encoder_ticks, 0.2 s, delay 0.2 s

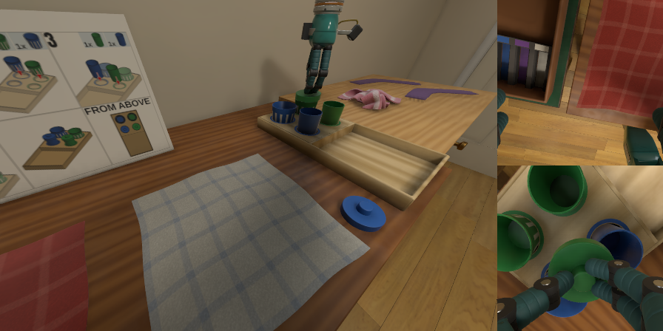R joints 56 102 -58 94 102 -72 -122, 403 -536 145, 1 1 -100, -64 76 0, 12, tips 0 -14 144, 12 13 145, -12 17 147. L joints 73 106 -58 129 -77 80 -46, 337 361 218, 0 0 -100, 0 -100 0, 126, tips 0 75 145, 12 -74 147, -12 -74 147. Torso joints 462. Base. Head -45 38. Camera 168 -61 261, 56 -56 -62, -71 -71 0
2681,3205,1392,3120,3209,1233,662,12,0,-14,144,12,13,145,-12,17,147,2879,3250,1389,3518,1170,2962,1522,126,0,75,145,12,-74,147,-12,-74,147,462,0,0,2048,1536,2481

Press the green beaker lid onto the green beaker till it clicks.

2624,3283,1375,3070,3291,1271,520,0,0,-7,142,12,11,144,-12,8,144,2879,3249,1389,3518,1170,2962,1522,126,0,75,145,12,-74,147,-12,-74,147,462,0,0,2048,1536,2481
